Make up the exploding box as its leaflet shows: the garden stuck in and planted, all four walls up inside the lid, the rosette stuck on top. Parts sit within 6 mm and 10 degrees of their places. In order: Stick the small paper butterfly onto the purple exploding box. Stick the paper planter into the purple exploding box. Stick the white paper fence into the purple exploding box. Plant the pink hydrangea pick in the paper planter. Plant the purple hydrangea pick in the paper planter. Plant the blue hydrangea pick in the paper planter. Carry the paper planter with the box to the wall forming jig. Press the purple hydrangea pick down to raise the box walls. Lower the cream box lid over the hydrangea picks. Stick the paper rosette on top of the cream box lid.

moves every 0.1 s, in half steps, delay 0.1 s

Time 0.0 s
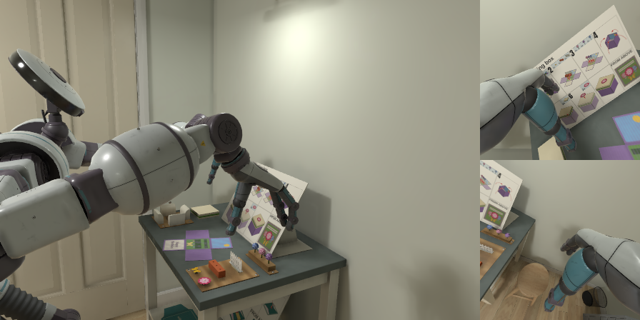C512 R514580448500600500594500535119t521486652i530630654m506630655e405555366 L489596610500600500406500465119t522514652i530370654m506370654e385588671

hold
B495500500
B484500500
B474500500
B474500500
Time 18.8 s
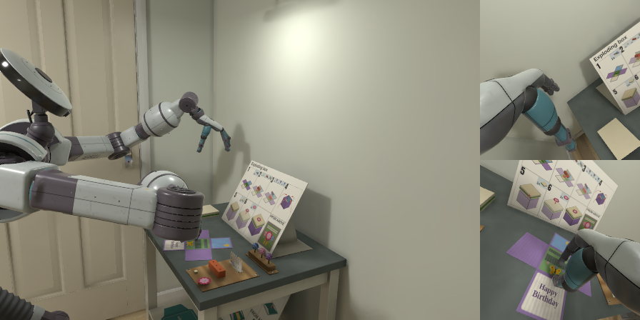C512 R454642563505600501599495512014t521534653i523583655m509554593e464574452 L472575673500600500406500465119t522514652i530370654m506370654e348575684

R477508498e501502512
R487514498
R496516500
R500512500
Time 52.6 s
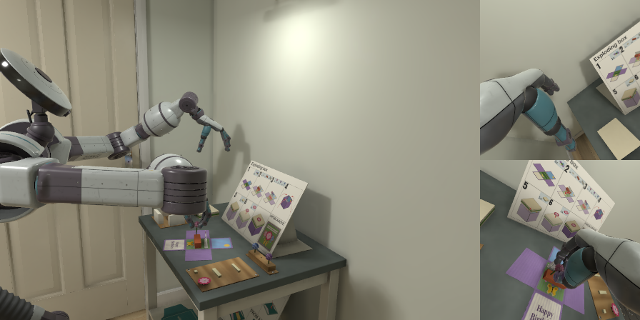C512 R461631572508599493599493513013t521542653i534577655m509573653e466563463 L472575673500600500406500465119t522514652i530370654m506370654e348575684

R504504497
R504504497
R503506499
R503506499
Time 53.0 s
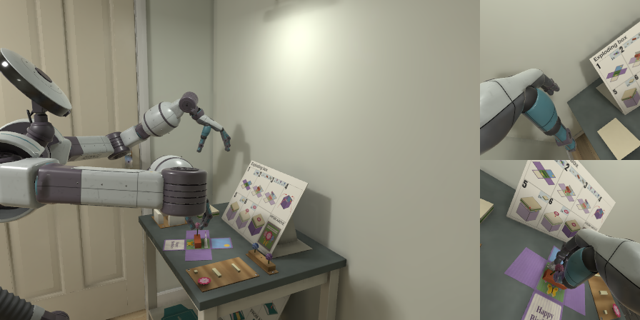C512 R462633571508599493599493513013t521542653i534577655m509573653e466564463 L471575673500600500406500465119t522514652i530370654m506370654e348575684

R502504501
R500502500
R500504500
hold
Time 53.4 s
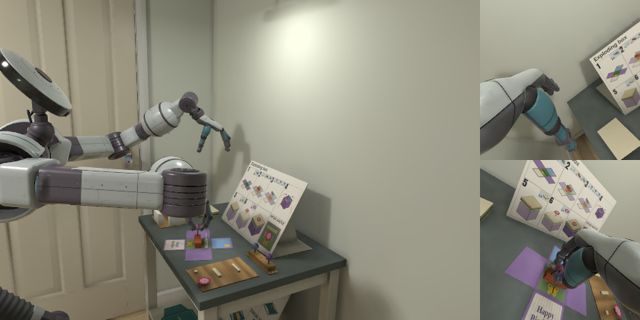C512 R462634571508599493599493513013t521542653i534577655m509573653e466564463 L471575673500600500406500465119t522514652i530370654m506370654e348575684

hold
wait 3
R500504500
R500510500
R500512500
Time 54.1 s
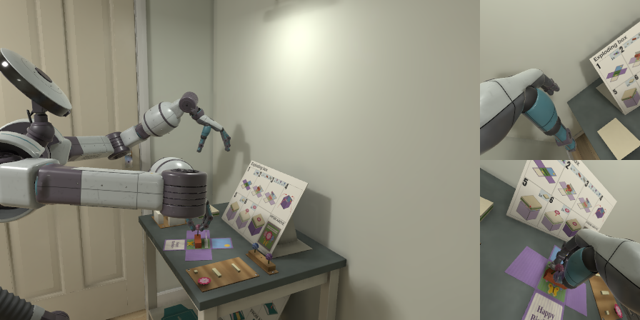C512 R463634571508599493599493513013t521542653i534577655m509573653e466565463 L471575673500600500406500465119t522514652i530370654m506370654e348575684

R500510500
R500506500
hold
hold
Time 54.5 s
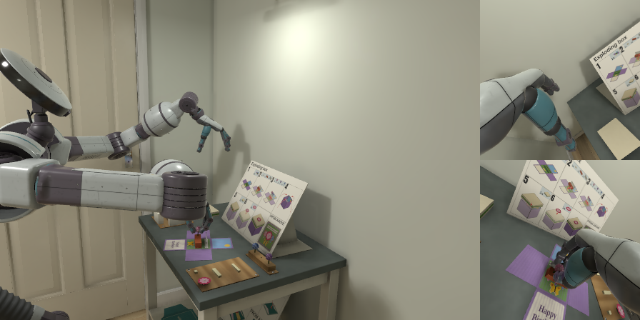C512 R463636571508599493599493513013t521542653i534577655m509573653e466566463 L472575673500600500406500465119t522514652i530370654m506370654e348575684

R498500499t501505499i499496499
Rt500502500i500499500m500499500
R498500499t500499500i500501500m500501500
hold
R498500499t500499500i500501500m500501500
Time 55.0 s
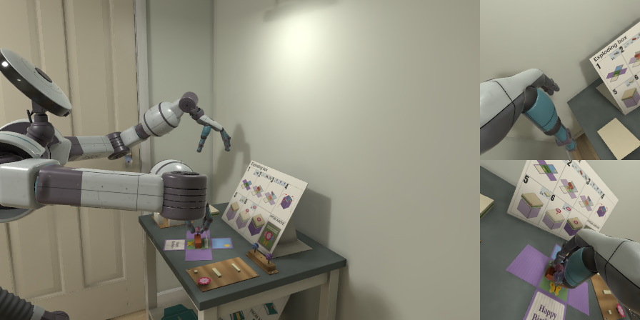C512 R462636571508599493599493513014t521541653i534578655m509573654e466566463 L471575673500600500406500465119t522514652i530370654m506370654e348575684

Rt500499500i500501500m500502500
Rt500497500i500503500m500504500
Rm500503500
Ri500501500m500503500
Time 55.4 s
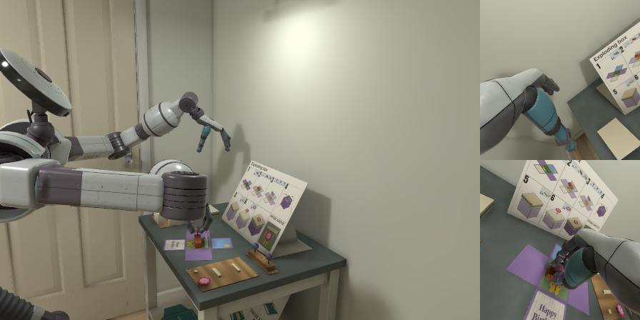C512 R462636571508599493599493513018t521539653i534579655m509576654e466566463 L471575673500600500406500465119t522514652i530370654m506370654e348575684

R500498500
R500482500t501496500i500503500m500505501e500480504
R503462499t501494500i500504500m500506501
R516454485500496500500
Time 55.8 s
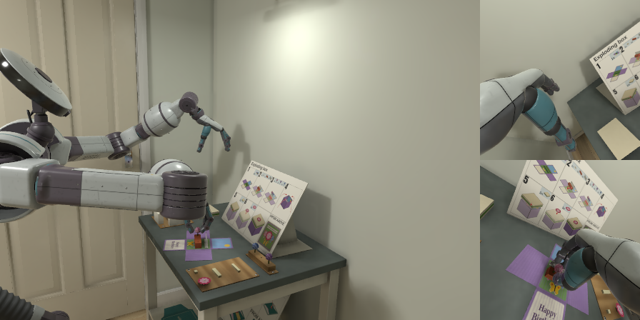C512 R462635571508599493599493513023t521536653i534581655m509579654e466565463 L472575673500600500406500465119t522514652i530370654m506370654e348575684

R535462468498494499500t500497500m500503500
R558478448499492502500
R573492436499488502500e481488402
R581500428499486502500e475488395
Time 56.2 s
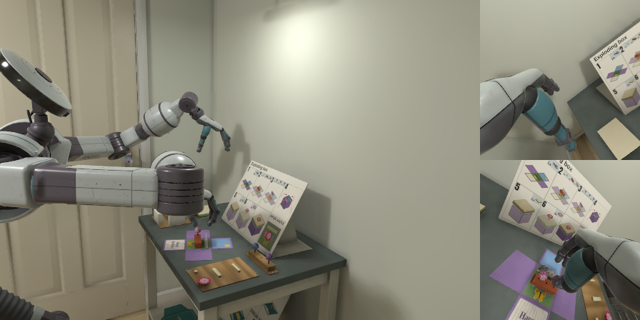C512 R469627565508599493598493517033t522531653i534585655m509584654e465560452 L471575673500600500406500465119t522514652i530370654m506370654e348576684

R583500429500486500500e471492399
R581502430500486500500e468498405
R582498431502486501500e466498410
R581502430502486501500e465502416
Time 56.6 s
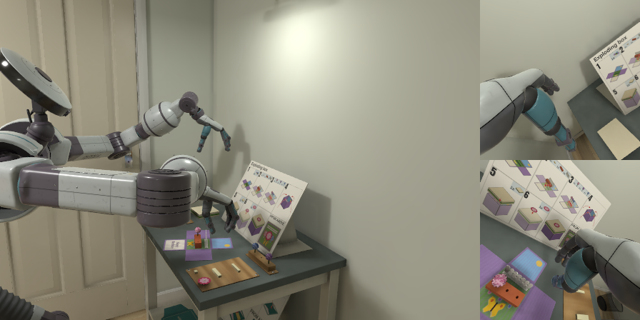C512 R488627550508599493596494527033t522531653i534585655m509585654e459558431 L472574673500600500406500465119t522514652i530370654m506370654e348575684

R583500429500488500500e467500431
R582500431499488502500e469500440
R581500430500486500500e469500445
R578502431500486500500e470502448
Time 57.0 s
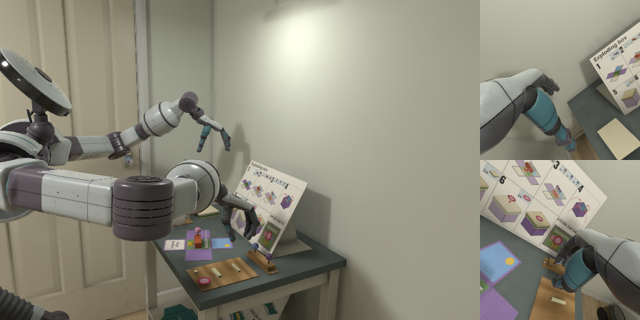C512 R506627534508599493593495537033t522531653i534585655m509585654e452558416 L472574673500600500406500465119t522514652i530370654m506370654e348575684

R573502436502488501500e475502459
R557500452502492501500
R538502467500494500500
R524498483
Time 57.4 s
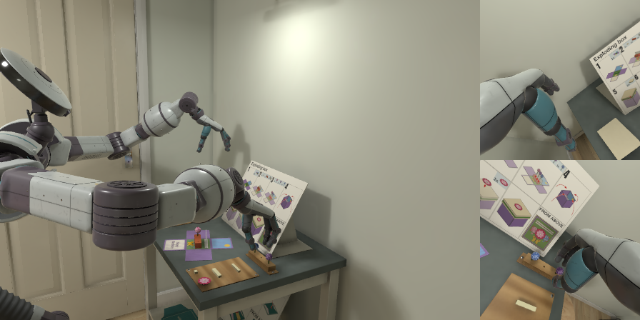C512 R521628521507600494589496545033t522531653i534585655m509585654e447558407 L472575673500600500406500465119t522514652i530370654m506370654e348576684

R512500488500498500500
hold
hold
hold
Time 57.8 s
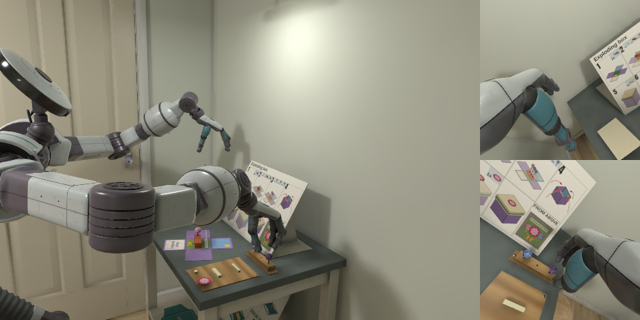C512 R525627518507600494588496547033t522531653i534585655m509585654e447558406 L471575673500600500406500465119t522514652i530370654m506370654e348575684

hold
hold
R511512505
R521526508
R516534508
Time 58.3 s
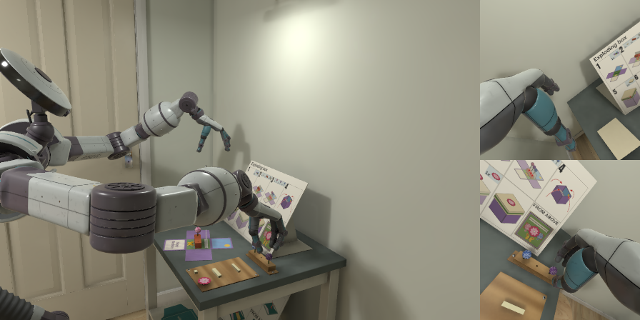C512 R526629519507600494588496547033t522531653i534585655m509585654e447559406 L471575673500600500406500465119t522514652i530370654m506370654e348575684

R509532504
R504530502e503506504
R500526500
R500514500
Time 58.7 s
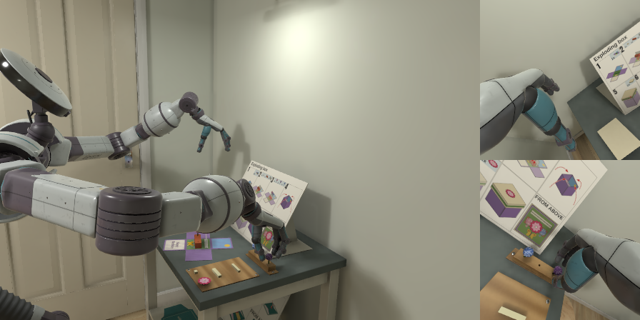C512 R528636519507600494588496547033t522531653i534585655m509585654e449561409 L472575673500600500406500465119t522514652i530370654m506370654e348576684

R500506500
hold
hold
Rt500503500i500497500m500499500
Rt500506500i500494500m500495500
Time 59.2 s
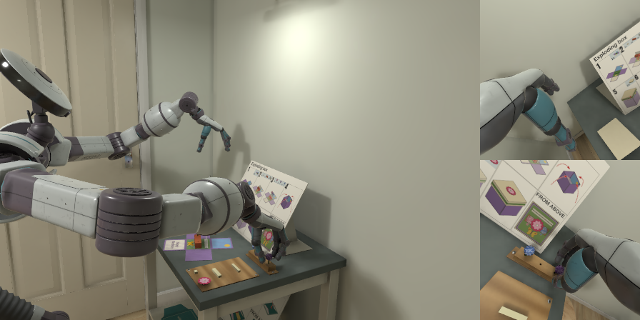C512 R528637520508600494588496547033t522531653i534585655m509585654e449562409 L472575673500600500406500465119t522514652i530370654m506370654e348576684

Ri500494500
Rt500505500i500494500m500495500
Rt500504500i500494500m500495500
Rt500504500i500494500m500495500
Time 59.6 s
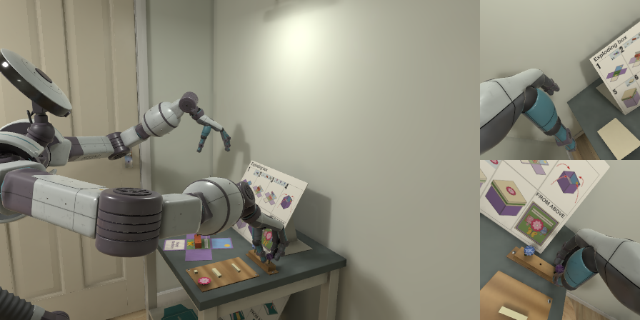C512 R528637520508600494588496547020t522538653i534577655m509579654e449562409 L472575673500600500406500465119t522514652i530370654m506370654e348576684

Rt500505500i500493500m500495500
Rt499500500i500499499m500495500
Rt500503499i499497499m500499500
Rt501507498i499497499m500499499
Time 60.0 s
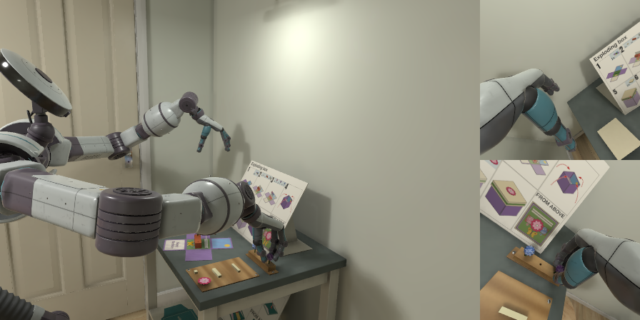C512 R528637520508600494588496547015t521539654i534573655m509575655e449562409 L471575673500600500406500465119t522514652i530370654m506370654e348576684

R500498500i499497499m500500499
R500488500
R500474500
R500464500i499496499m500498499
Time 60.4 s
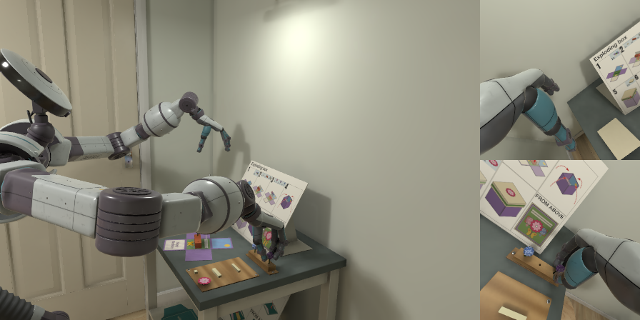C512 R528636520508600494588496547014t522540653i534573655m509575655e449562409 L472575673500600500406500465119t522514652i530370654m506370654e348576684

R498460499
R492448503e497474496
R484440510
R463456526500506500500
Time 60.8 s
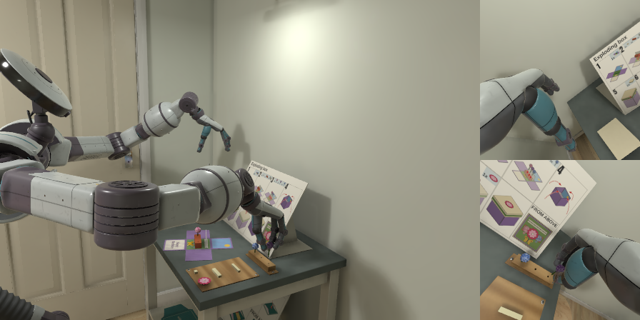C512 R527627520508600495588496547014t522540653i534573655m509575654e448558408 L472575673500600500406500465119t522514652i530370654m506370654e348576684

R441482540500510500500
R426498551498512499500t501507498e514494522
R421500557498514499500i499495499m500498499e520494532
R418500560499514502500e524494538
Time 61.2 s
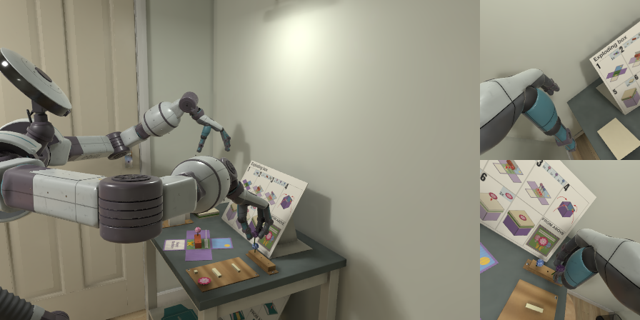C512 R513621529508599494591495540013t522540653i534574655m509575654e449556411 L472574673500600500406500465119t522514652i530370654m506370654e348575684

R415504557499512502500i499495498e524496543
R418496558500512500500e526490552
R417500557499512502500e528494560
R417502557499514502500e530498570
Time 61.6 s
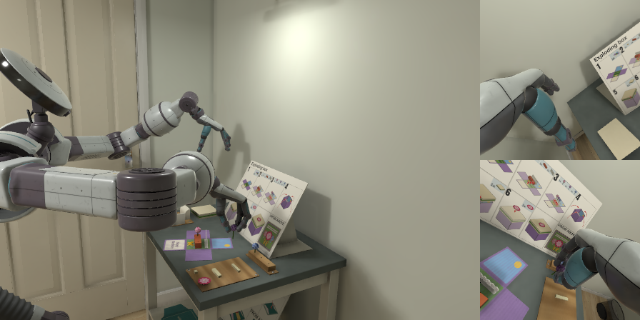C512 R495621542507600494595495531013t521540653i534573655m509575654e455554420 L471574673500600500406500465119t522514652i530370654m506370654e348575684

R418502558499514502500e530500575
R417500557499512502500e528494580
R418500556497512501500
R429500550498512499500
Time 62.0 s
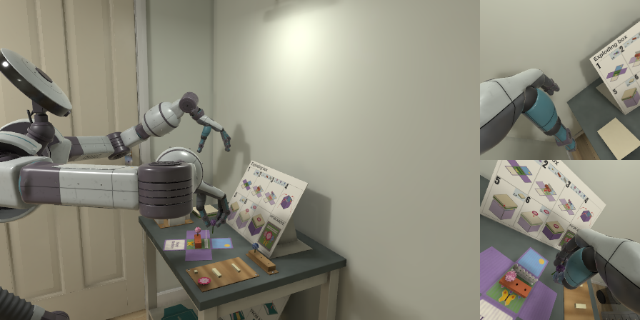C512 R477621554506600493598496521013t521540653i534573655m509575654e461554435 L472575673500600500406500465119t522514652i530370654m506370654e348575684

R440510542499510502500
R455520534e512508557
R463534526e509512545
R473536518
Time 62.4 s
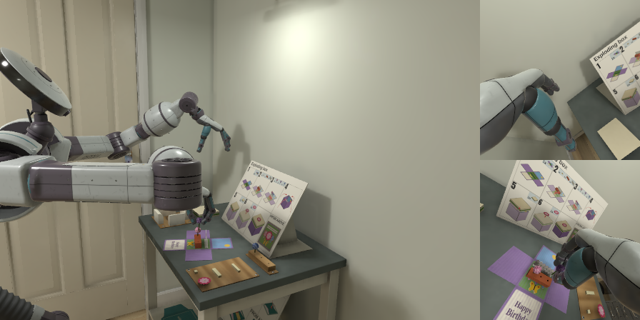C512 R464624562505600492599496515013t521540653i534573655m509575654e465555451 L471575673500600500406500465119t522514652i530370654m506370654e348575684

R483530512500500500500
R491518505
R496506503
hold
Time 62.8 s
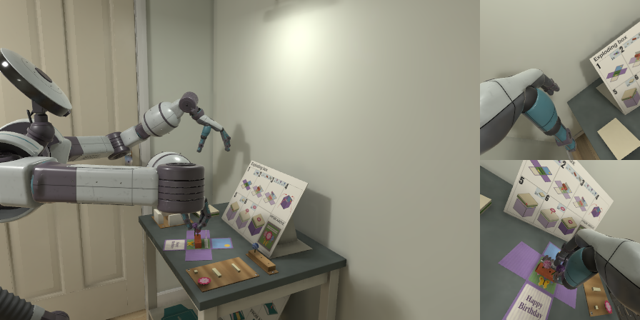C512 R461629564505600492599496515013t521540653i534573655m509575654e465559456 L472575673500600500406500465119t522514652i530370654m506370654e348575684

hold
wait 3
R504502502
R509506504501500498500
R510508507
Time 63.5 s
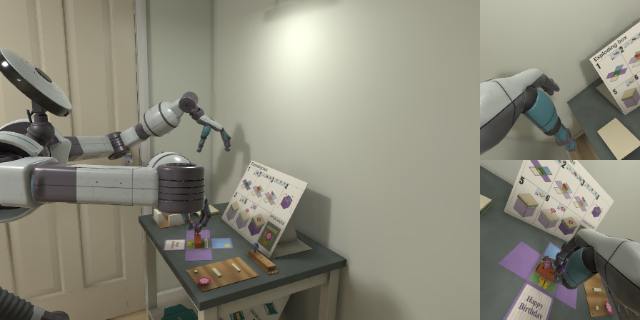C512 R461630565505600492599496515013t521540653i534573655m509575654e466559456 L471575673500600500406500465119t522514652i530370654m506370654e348575684

R508508506
R505506503
R505506498
R504506497
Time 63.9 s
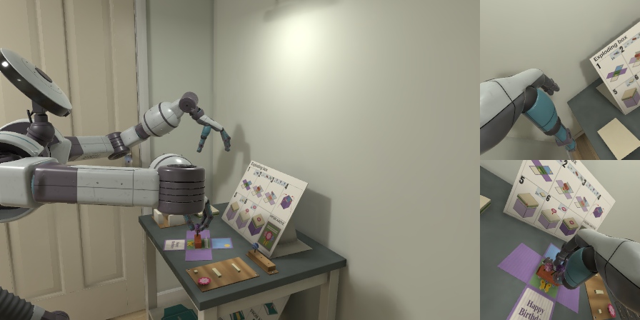C512 R463631566506600492599495515013t521540653i534573655m509575654e466560457 L472575673500600500406500465119t522514652i530370654m506370654e348575684

R504506497
R503504499
R503504499
R503504499
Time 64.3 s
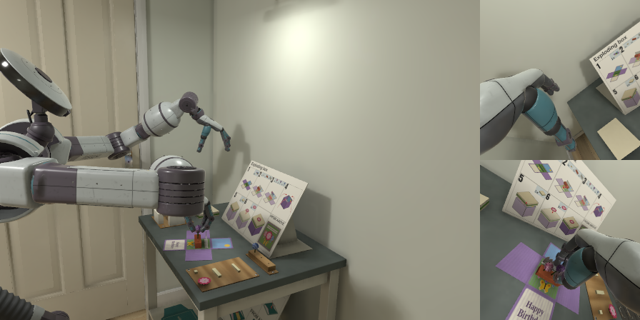C512 R464633565506600492599495515013t521540653i534573655m509575654e466561456 L472575673500600500406500465119t522514652i530370654m506370654e348575684

R501504498
R500504500
R500504500
hold
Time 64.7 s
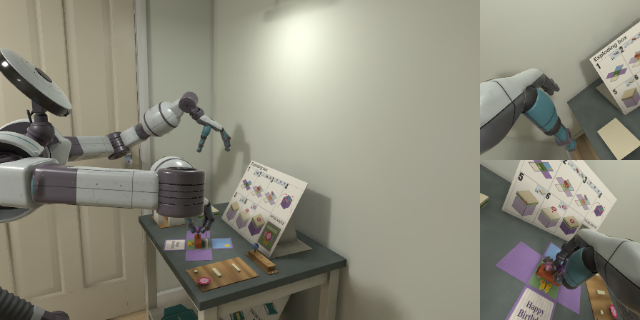C512 R464634565506600492599495515013t521540653i534573655m509575654e465562456 L471575673500600500406500465119t522514652i530370654m506370654e348575684

R500502500
hold
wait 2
R500504500e500498500
R500508500e500496504
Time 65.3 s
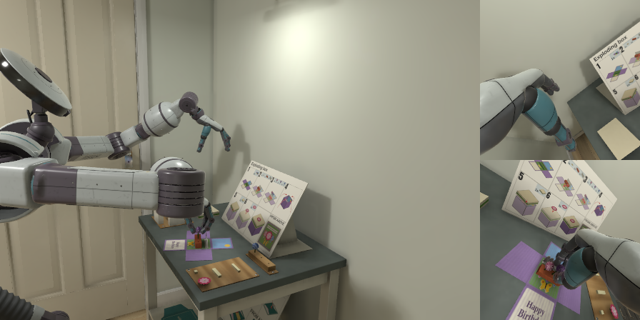C512 R464634565506600492599495515013t521540653i534573655m509575654e465562456 L471575673500600500406500465119t522514652i530370654m506370654e348575684

R499510502
R499512502
hold
hold
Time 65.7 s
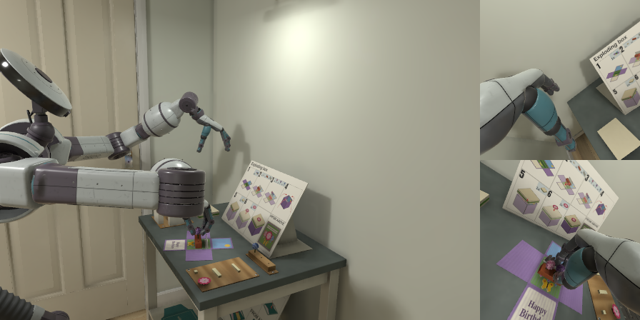C512 R464636565506600492599495515013t521540653i534573655m509575654e466562456 L471575673500600500406500465119t522514652i530370654m506370654e348576684

hold
hold
hold
hold
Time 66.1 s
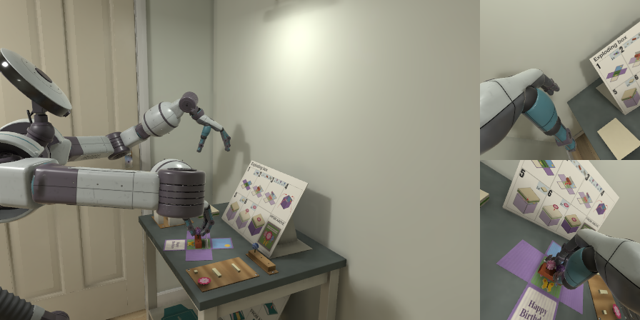C512 R464636565506600492599495515013t521540653i534573655m509575654e466562456 L471575673500600500406500465119t522514652i530370654m506370654e348575684

Rt501506498i500497499
Rt500502500i500499500m500499500
R498500499t500499500i499500500m500501500
Ri500501500
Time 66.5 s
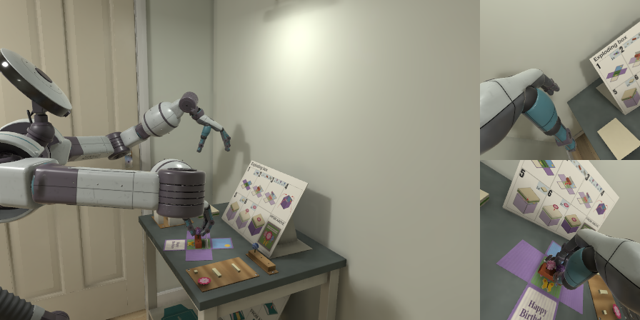C512 R464636565506600492599495515014t521540653i534574655m509575654e466562456 L471575673500600500406500465119t522514652i530370654m506370654e348576684

Rt500499500i500501500m500501500
Ri500501500m500501500
Rt500498500i500502500m500503500
Rt500497500i500504500m500504500
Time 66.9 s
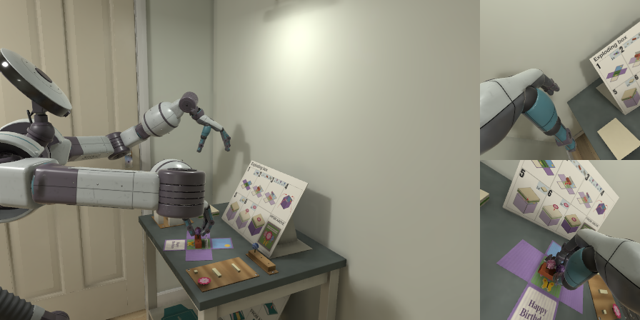C512 R463636565506600492599495515017t521538653i534575655m509576654e466562456 L471575673500600500406500465119t522514652i530370654m506370654e348576684

Ri500503500m500503500
Rt500499500i500503500m500501500
hold
hold
R498500499
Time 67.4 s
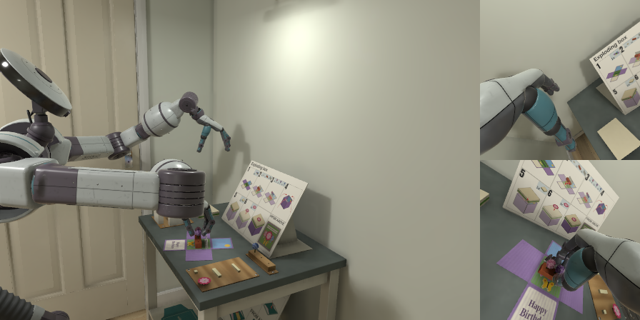C512 R463636565506600492599495515023t521536653i534579655m509580654e466562456 L471575673500600500406500465119t522514652i530370654m506370654e348576684

hold
hold
R500482500i500501500m500501500
R503464499t500496500i500504500m500504500
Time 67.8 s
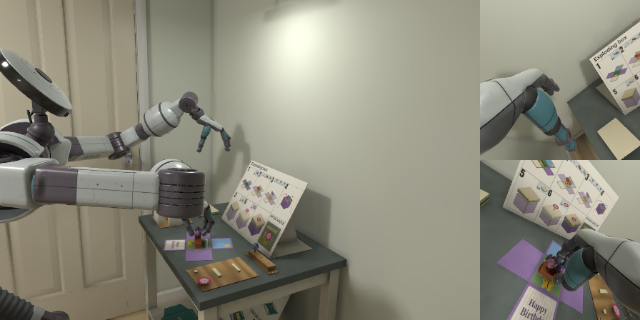C512 R463636565506600492599495515024t521536653i534580655m509580654e466562456 L471575673500600500406500465119t522514652i530370654m506370654e348576684

R515454492500498500500i500505500m500505500
R534458481500494500500e492472461
R559476464500488500500e486476433
R580494454500484500500e481488415
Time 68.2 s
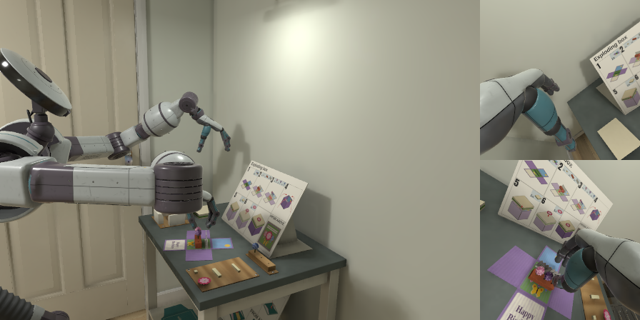C512 R469627563507600493598495519032t521532653i534584655m509585654e465558452 L471575673500600500406500465119t522514652i530370654m506370654e348575684

R591502449500484500500e477498414
R593502450500484500500e476500417
R592500451500482500500e475500428
R589502450500482500500e474502430
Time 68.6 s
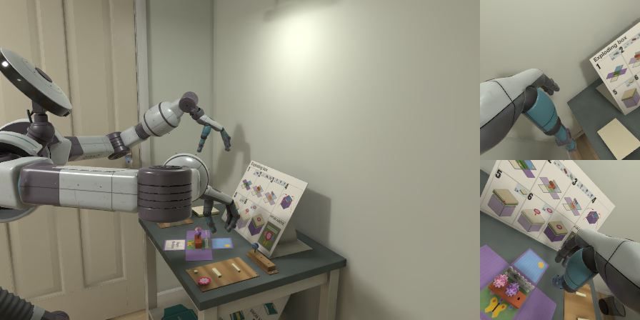C512 R488627552507599493595496531032t521532653i534585655m509585654e460556434 L472575673500600500406500465119t522514652i530370654m506370654e348575684

R590500448502484501500e475502441
R588500452502484501500e478502449
R576500459501486498500e483504463
R558500468501488498500e486502473
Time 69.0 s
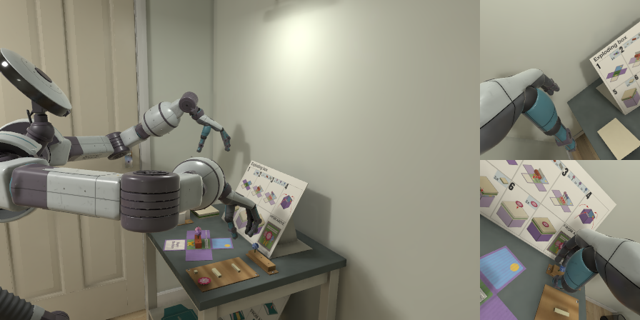C512 R507627541507600494590496543033t521532653i534585655m509585654e456556422 L471575673500600500406500465119t522514652i530370654m506370654e348575684

R536500480
R519502489
R507502495500498500500
R503500499
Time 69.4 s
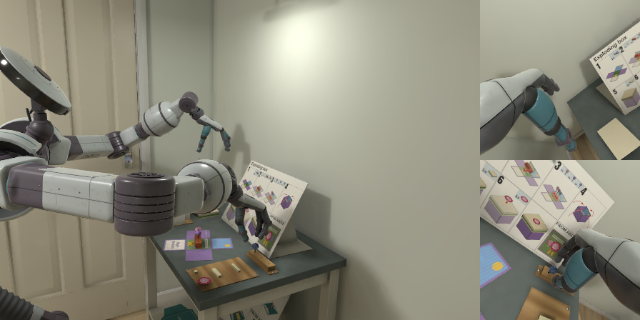C512 R514627537508600494588496547033t521532653i534585655m509585654e454556419 L471575673500600500406500465119t522514652i530370654m506370654e348575684

hold
hold
hold
R509512504
R518526509
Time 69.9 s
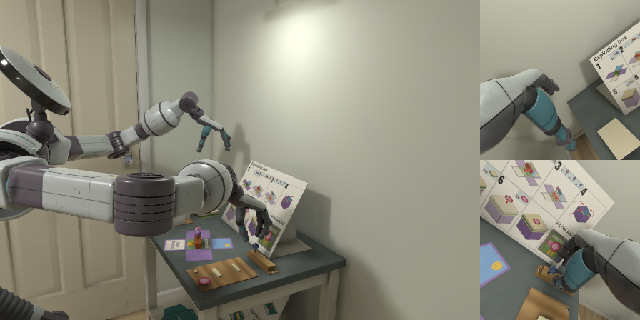C512 R515627538508600494588496547033t521532653i534585655m509585654e454556418 L471575673500600500406500465119t522514652i530370654m506370654e348575684

R516534508
R508532506
R504530502
R500526500
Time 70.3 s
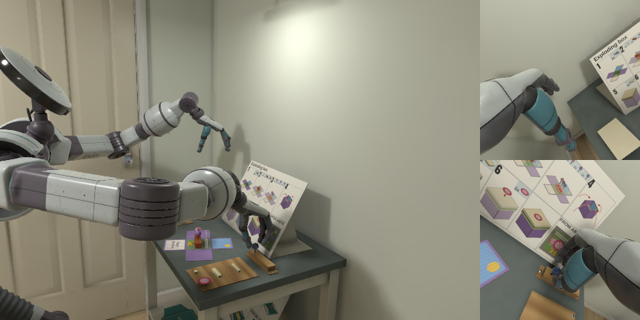C512 R517635539508600494588496547033t521532653i534585655m509585654e455560421 L472575673500600500406500465119t522514652i530370654m506370654e348575684

R500516500
hold
R500500500
hold
Rt501503500i500497500m500499500
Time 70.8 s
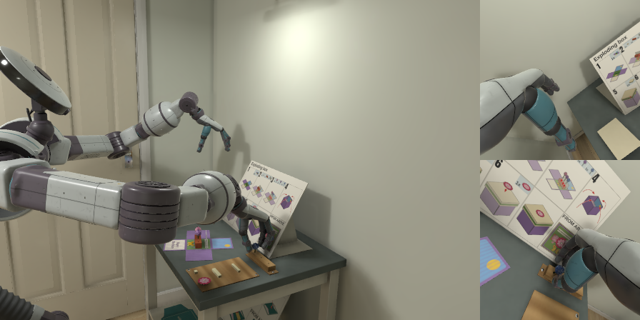C512 R517637539508600494588496547033t521532653i534585655m509585654e455562421 L472575673500600500406500465119t522514652i530370654m506370654e348575684

Rt501507500i500493500m500495500
hold
Rt500505500i500493500m500495500
Rt500504500i500493500m500495500
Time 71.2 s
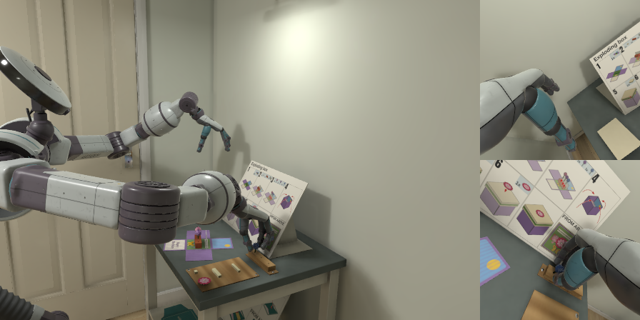C512 R517637539508600494588496547021t522538653i534578655m509580654e455562421 L472575673500600500406500465119t522514652i530370654m506370654e348575684

Rt500499500i500493500m500495500
Rt500499500i499498499m500495500
Ri499499499m500495500
Rm500495500
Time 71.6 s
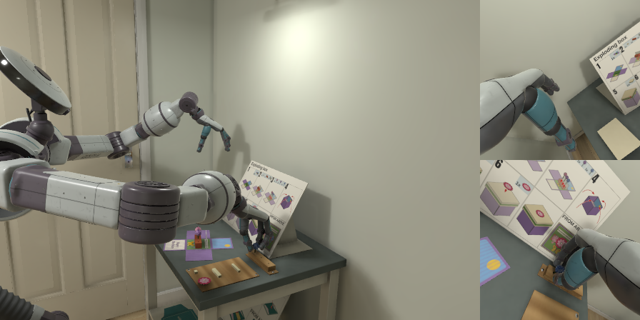C512 R517637539508600494588496547017t521537654i534573655m509574654e455562421 L471575673500600500406500465119t522514652i530370654m506370654e348575684

Rm500495500
Rt500506498i500498499m500500499
Rt500510498i500496499m500499499
R500498500t500508498i500497499m500500499
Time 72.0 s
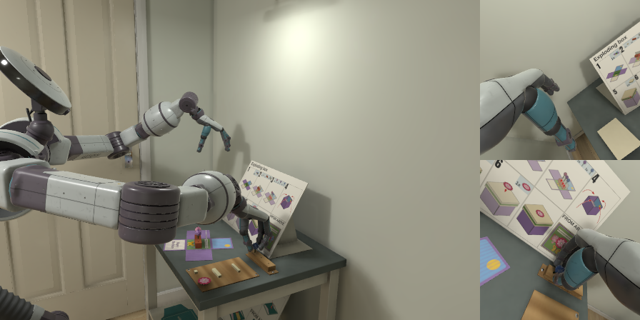C512 R517637539508600494588496547015t522538653i534573654m509572655e455562421 L471575673500600500406500465119t522514652i530370654m506370654e348575684

R500488500t500505499e500488500
R500474500m499498499e499482497
R500464500e499482497
R498458499e497480496
